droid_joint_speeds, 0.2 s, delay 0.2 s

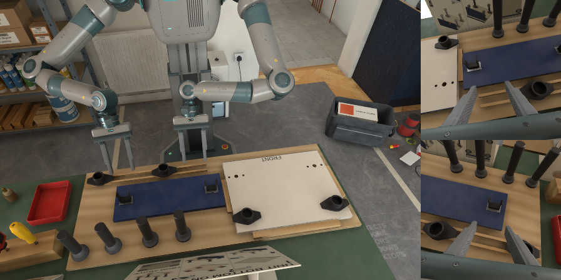R joints 32 57 -56 123 30 -70 -124, 573 -303 956, 55 6 -83, 10 -100 0, 68. L joints 54 14 -88 112 19 -97 -92, 560 -31 948, 58 -2 -82, -4 -100 0, 68. Torso joints 875. Base. Camera 1227 -32 1749, -68 7 -73, 13 99 -3

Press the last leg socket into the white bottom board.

[-0.25, 0.44, 0.03, 0.01, -0.01, 0.45, 0.10, 0.47, -0.05, -0.45, -0.06, -0.31, -0.05, -0.11, 0.09, 0.47, 0.000, 0.000, 0.000, 0.00]
